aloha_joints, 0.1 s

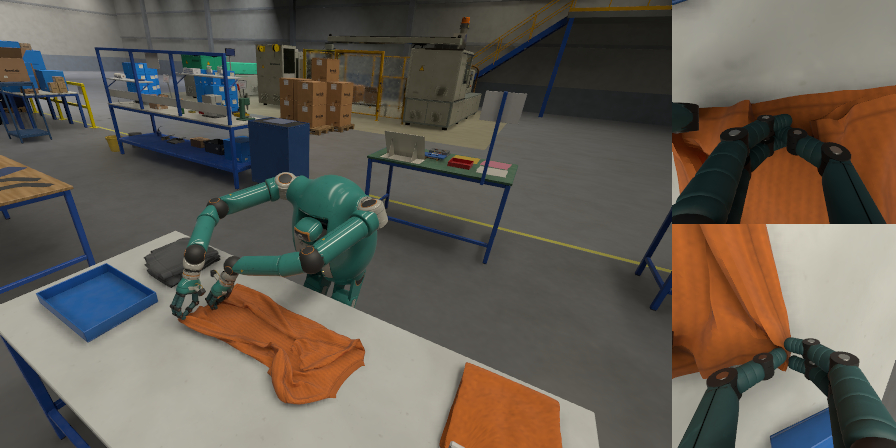R joints 79 45 -70 74 66 -64 43, 643 -175 50, 37 5 -93, 92 10 38, 0, tips 0 -6 141, 12 8 144, -12 11 145. L joints 88 13 -82 64 79 -50 67, 522 -169 19, 19 -41 -89, -98 1 -21, 0, tips 0 -1 142, 12 0 144, -12 1 144. Torso joints 471. Base. Camera 1054 790 909, -73 -52 -45, -60 80 5
[1.544, 0.225, -1.425, 1.109, 1.371, -0.873, 1.167, 0.00, 0.000, -0.001, 0.142, 0.012, 0.000, 0.144, -0.012, 0.001, 0.144, 1.385, 0.785, -1.225, 1.287, 1.159, -1.122, 0.746, 0.00, 0.000, -0.006, 0.141, 0.012, 0.008, 0.144, -0.012, 0.011, 0.145, 0.471, 0.000, 0.000, 0.000]

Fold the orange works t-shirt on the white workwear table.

[1.540, 0.222, -1.427, 1.103, 1.372, -0.870, 1.163, 0.00, 0.000, -0.022, 0.127, 0.012, 0.018, 0.134, -0.012, 0.018, 0.133, 1.387, 0.774, -1.225, 1.265, 1.148, -1.110, 0.741, 0.00, 0.000, 0.014, 0.129, 0.012, -0.008, 0.136, -0.012, -0.008, 0.136, 0.471, 0.000, 0.000, 0.000]
